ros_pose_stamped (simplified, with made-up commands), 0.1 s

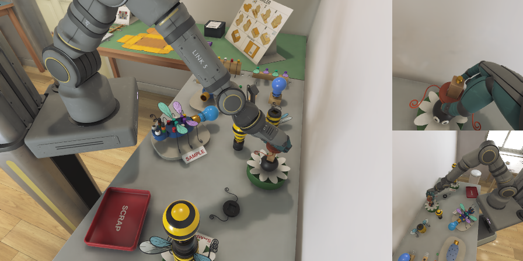R 559 -197 138, 34 28 -90, 64 -77 0, 27, tips 12 12 104, 13 66 105, 5 38 53. Base. Camera 284 -567 594, 11 71 -70, 99 -16 -2
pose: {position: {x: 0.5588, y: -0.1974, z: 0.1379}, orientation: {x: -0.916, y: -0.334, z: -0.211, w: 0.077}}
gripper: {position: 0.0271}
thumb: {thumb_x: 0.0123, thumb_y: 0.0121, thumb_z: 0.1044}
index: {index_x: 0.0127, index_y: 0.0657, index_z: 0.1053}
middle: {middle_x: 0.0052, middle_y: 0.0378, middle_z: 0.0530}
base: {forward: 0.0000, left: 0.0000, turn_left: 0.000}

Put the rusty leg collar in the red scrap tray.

pose: {position: {x: 0.5591, y: -0.1974, z: 0.1788}, orientation: {x: -0.915, y: -0.334, z: -0.211, w: 0.077}}
gripper: {position: 0.0119}
thumb: {thumb_x: 0.0133, thumb_y: 0.0249, thumb_z: 0.1025}
index: {index_x: 0.0139, index_y: 0.0532, index_z: 0.1033}
middle: {middle_x: 0.0053, middle_y: 0.0379, middle_z: 0.0530}
base: {forward: -0.0001, left: 0.0000, turn_left: 0.000}
